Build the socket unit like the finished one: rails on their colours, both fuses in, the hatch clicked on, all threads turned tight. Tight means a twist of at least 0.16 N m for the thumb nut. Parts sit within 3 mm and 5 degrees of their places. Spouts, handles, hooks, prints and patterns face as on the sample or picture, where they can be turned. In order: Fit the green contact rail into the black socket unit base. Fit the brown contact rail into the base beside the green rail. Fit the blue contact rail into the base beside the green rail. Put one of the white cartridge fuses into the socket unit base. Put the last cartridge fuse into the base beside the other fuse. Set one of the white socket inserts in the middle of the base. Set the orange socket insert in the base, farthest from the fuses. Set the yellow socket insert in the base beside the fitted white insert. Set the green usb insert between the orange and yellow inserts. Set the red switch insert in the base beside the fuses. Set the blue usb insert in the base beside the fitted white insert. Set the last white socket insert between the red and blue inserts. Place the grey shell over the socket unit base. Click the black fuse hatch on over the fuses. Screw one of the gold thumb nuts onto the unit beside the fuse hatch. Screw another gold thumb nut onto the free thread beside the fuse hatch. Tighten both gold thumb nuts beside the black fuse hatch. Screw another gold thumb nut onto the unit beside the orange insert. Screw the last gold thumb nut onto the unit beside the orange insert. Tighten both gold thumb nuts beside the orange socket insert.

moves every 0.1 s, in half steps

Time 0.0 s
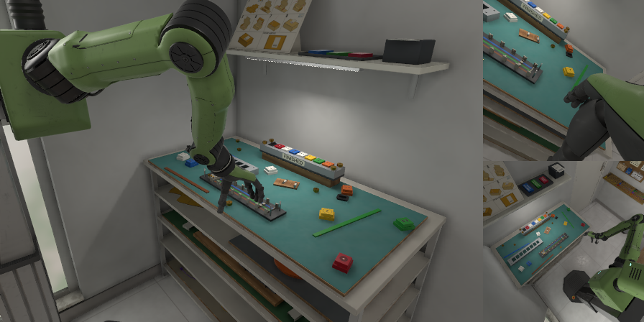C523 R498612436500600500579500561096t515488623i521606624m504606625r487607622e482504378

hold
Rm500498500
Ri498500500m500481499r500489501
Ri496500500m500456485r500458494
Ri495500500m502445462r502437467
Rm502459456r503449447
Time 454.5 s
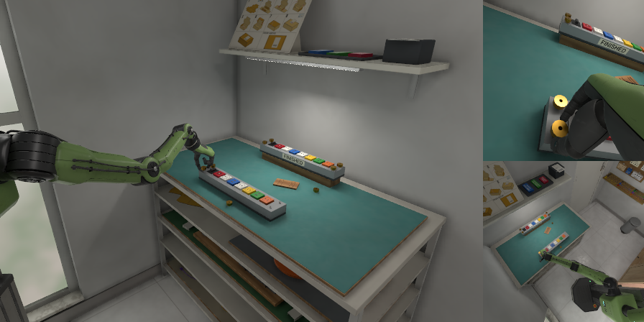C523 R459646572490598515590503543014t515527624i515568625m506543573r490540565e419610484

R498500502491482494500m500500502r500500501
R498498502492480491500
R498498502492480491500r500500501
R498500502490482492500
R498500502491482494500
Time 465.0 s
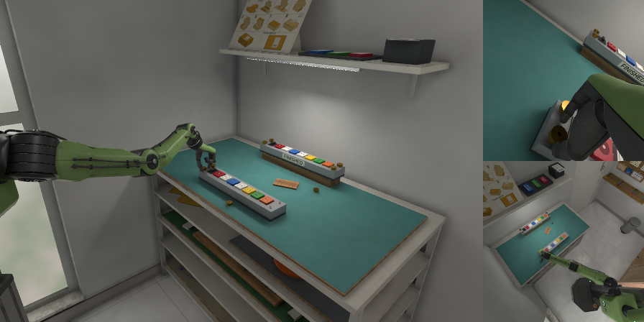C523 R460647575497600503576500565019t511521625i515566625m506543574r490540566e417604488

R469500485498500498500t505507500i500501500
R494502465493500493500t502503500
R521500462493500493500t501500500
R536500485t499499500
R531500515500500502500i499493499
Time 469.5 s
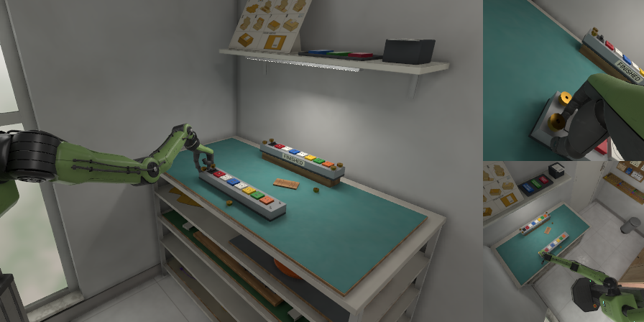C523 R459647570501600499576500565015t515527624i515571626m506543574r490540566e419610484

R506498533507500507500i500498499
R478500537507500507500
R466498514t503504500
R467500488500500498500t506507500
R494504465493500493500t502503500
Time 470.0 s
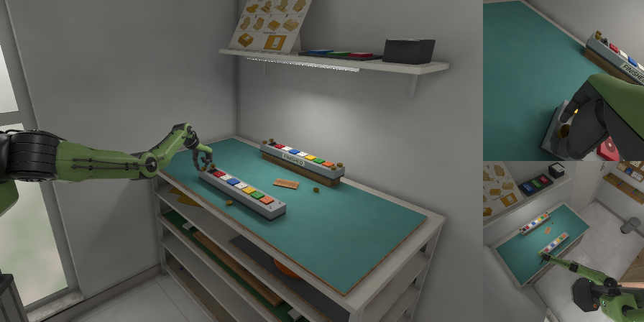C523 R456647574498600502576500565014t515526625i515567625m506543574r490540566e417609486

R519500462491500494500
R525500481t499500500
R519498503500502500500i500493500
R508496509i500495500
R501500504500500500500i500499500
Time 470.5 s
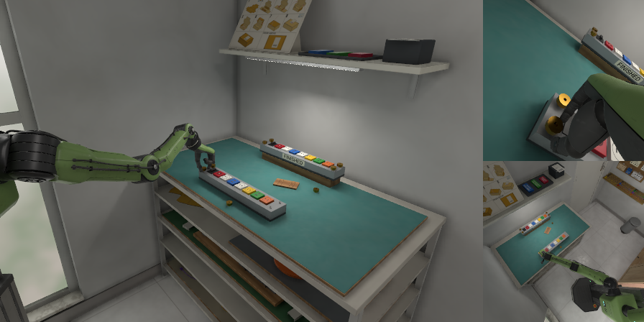C523 R460647570500600499576500565014t515527625i515567626m506543574r490540566e419609485

R500500502
hold
hold
R509500504502500500500
R512500512502500502500
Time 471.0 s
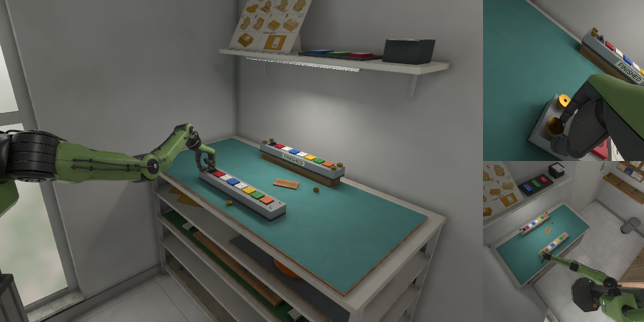C523 R461647571500600500576500565014t515527625i515567625m506543575r490540566e419608485

R496500523505500505500
R475500531507500507500
R464500515505500503500t504504499
R467498488500500498500t506507499
R494502465493500493500
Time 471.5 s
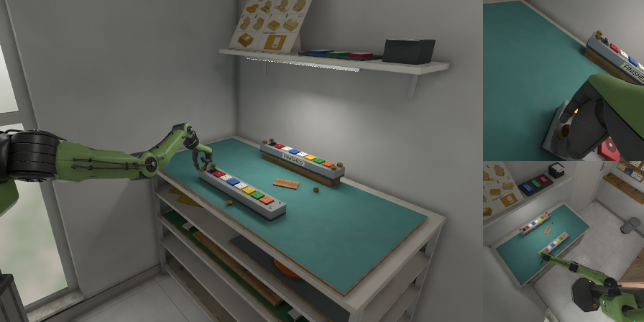C523 R456647574498600502576500565014t515526624i515566625m506543575r490540566e417609486

R521500462493500493500t500501500
R536502483t499499500
R535500512500500502500i499493499
R506498533507500507500
R476500537507500507500i500499500
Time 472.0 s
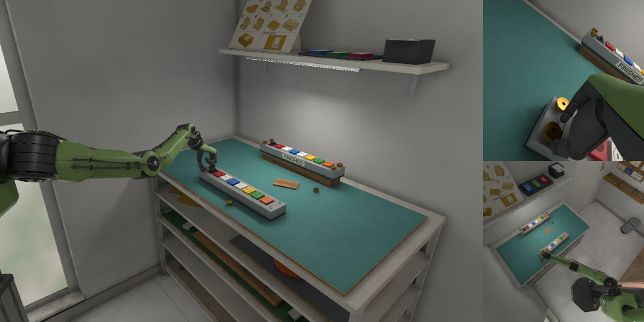C523 R462647573499600501576500565018t512523624i515567625m506543574r490540566e418605487

R464500515t503504500i500501500
R467498488500500498500t505507500i500501500
R494502465493500493500
R521500462493500493500t500501500
R534502484
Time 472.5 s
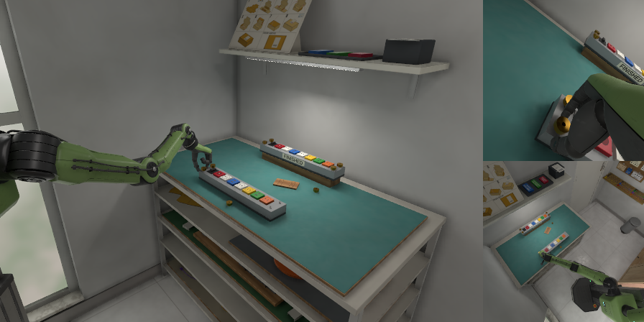C523 R458647570501600500575500566016t515527624i515573626m506543574r490540566e418611484

R531500513500500502500t500499500i500493499
R506498533507500507500i500498500
R478500537510500508500
R466498514505500503500
R467498488500500498500t505507499i500501500
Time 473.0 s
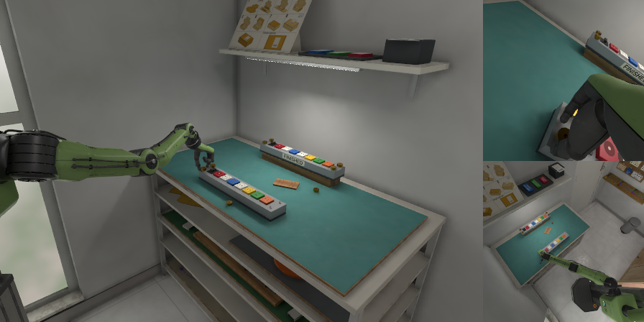C523 R458647575497600503576500565016t514524625i515567625m506543574r490540566e417605488

R494502465493500493500t501503500
R519500462491500494500t500501500
R525500481
R519498503500500500500i500493499
R508498509i500496499
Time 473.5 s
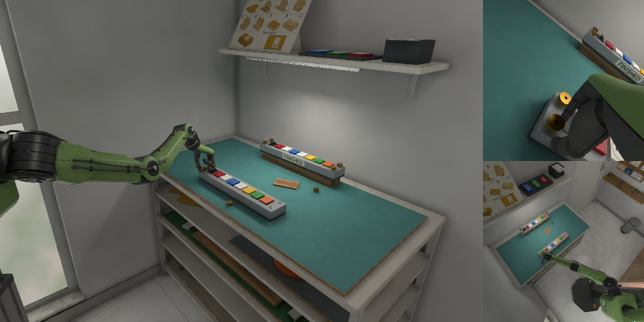C523 R460647570501600499575500566014t515527624i515568625m506543574r490540566e419609485

Ri500499500
R500500502
hold
hold
R498486500
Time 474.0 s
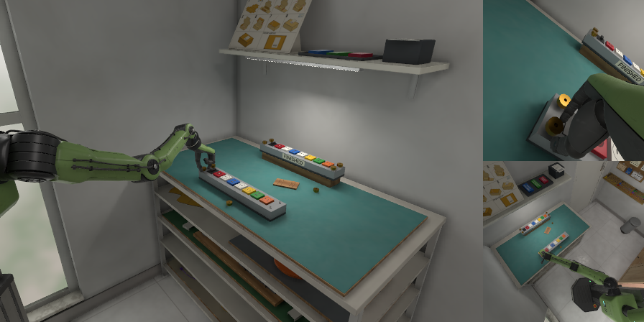C523 R461647571500600499575500566014t515527624i515567626m506543574r490540566e419608485

R498474500
R498470500
R498474500
R500484500
hold
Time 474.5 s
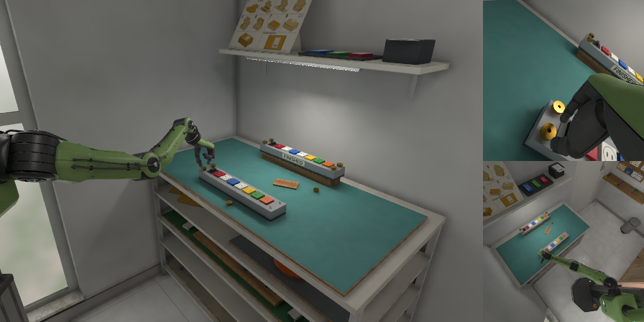C523 R460641571501600499575500566014t515527624i515567626m506543574r490540566e419607486

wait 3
Rt500499500i500502500
Rt499491501i500512502m499501511
Rt499477502i502524502m498513534
Rt500468500i506531500m497541547
Rt501471497i506524497m499554538
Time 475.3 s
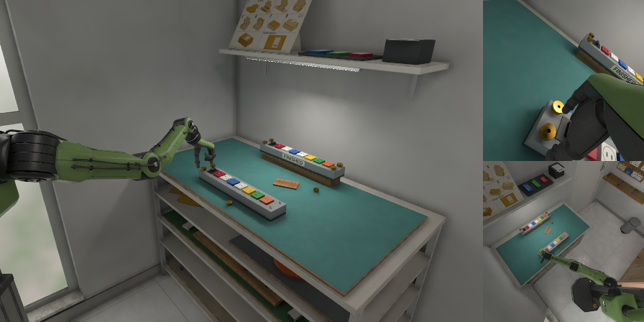C523 R460641571501600499575500566053t514506627i517591628m504556609r490540566e419607486

Ri506515497m502547517
Rt500492498m503528502
hold
hold
hold
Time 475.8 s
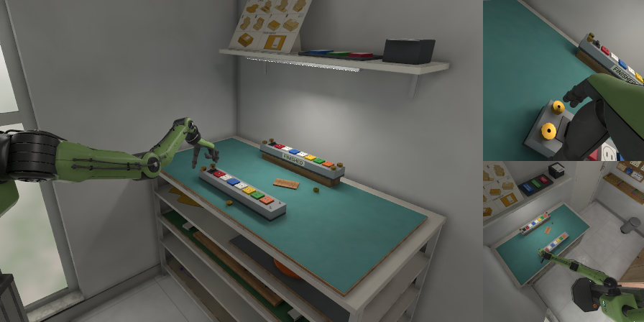C523 R460641571501600499575500566096t515488623i523606624m507606625r490540566e419607486

R497478494t500511501i500492501m500492500
R492462487496498499500i500488501m500488500
R471484463485492497500t500513501i500487501m500488500
R450520438478486492500t500512500i501489500m500488500
R440542428479482488500t500512500i501489500m500488500
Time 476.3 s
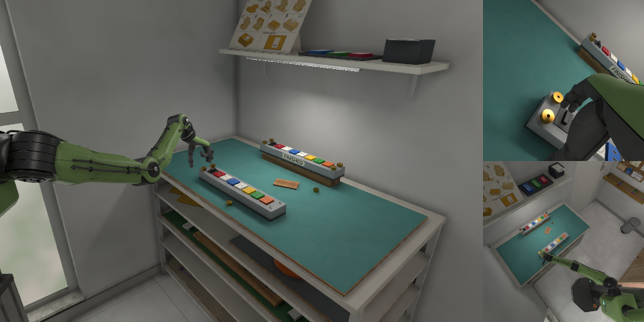C523 R454638563505599490572503569074t515503625i523591626m507592625r490540566e419613482

R439548424485480486500t500512500i500490500m500488500
R439552422491480485500t500512500i500489500m500488500
R439552420497478484500t500510500i500488500m500488500
R439554422501474486500t500509500i500489500m500489500
R439556422504472487500t500502500i500494500m500495500
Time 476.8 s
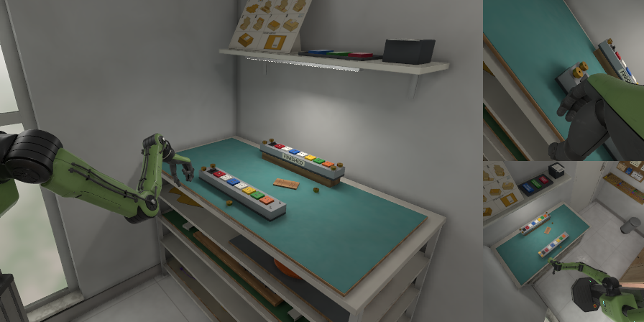C523 R439652541522597488556498583038t515520625i524573626m506573626r490540566e421633459

R437556422504470489500t500503500i500497500m500497500
R439556424503468493500t500501499i500498499m500498499
R437556424501466494500t500506499i499496499m500496499r500500498
R439556424499464496500t500502500i500501500m500499500r500501500
R439558424498466498500i500501500m500501500
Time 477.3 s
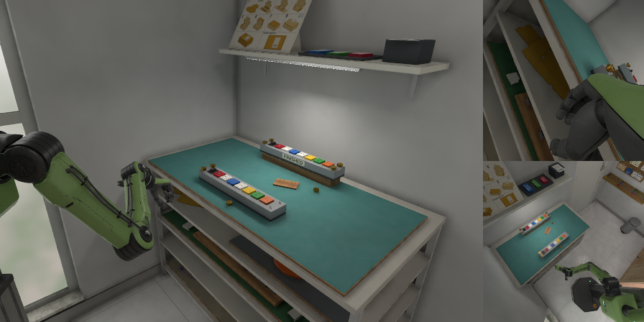C523 R424666521532595499528492596028t515525624i523568625m506568625r490540565e423643430

R442558425498466500500r500500501
R442558425496468501500m500501500
R441558423494470503500
R444558425493474505500
R444558425493478507500
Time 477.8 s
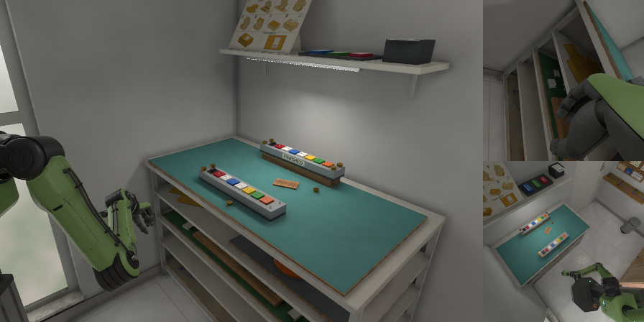C523 R409682500530595504499496600031t515524624i524569625m506570625r490540566e419644405

R446558429494484509500
R449556432492492512500
R459548444492496512500
R471538463494500509500
R484522481
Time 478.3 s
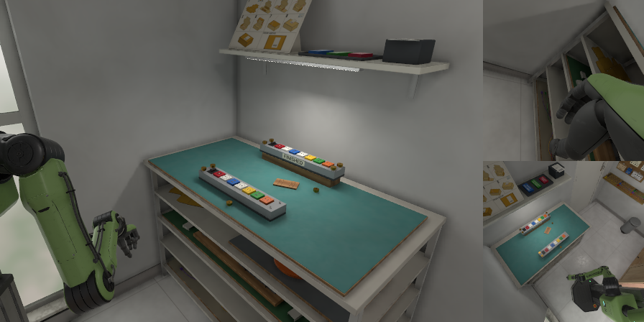C523 R397695484521598500491502600031t515524624i524569625m506570625r490540566e409644389

hold
hold
hold
B502500503
B506500513
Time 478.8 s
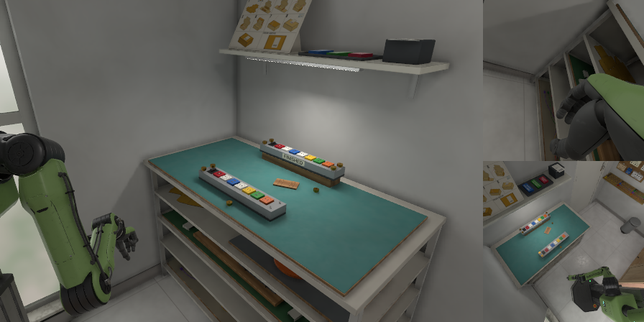C523 R396696484520598500491502600031t515524624i524569625m506570625r490540566e408644389

B511500530
R498502502 B516501548
B521501563
R496500503 B525502572
B527502581
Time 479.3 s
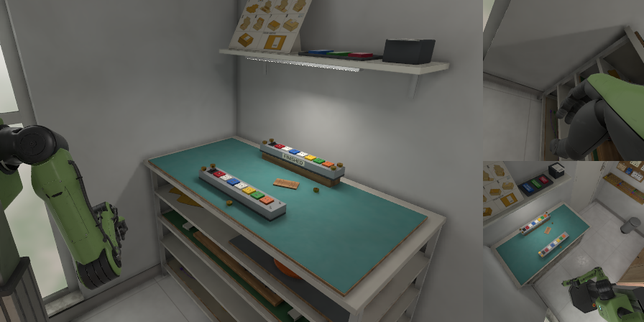C523 R381696501520598502476502597031t515524624i524569625m506570625r490540566e408644409

B528503584
B528503583
B526503576
B523503567
B519502554
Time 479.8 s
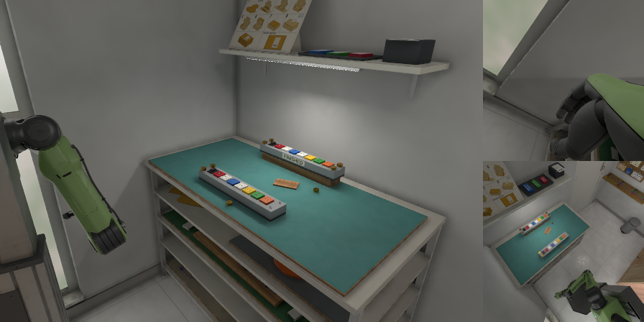C523 R348696525518598508450503586031t515524624i524569625m506570625r490540566e400644442

B513502538
B508502522
R504498497 B503502505
B500502491
R502500500 B500502481
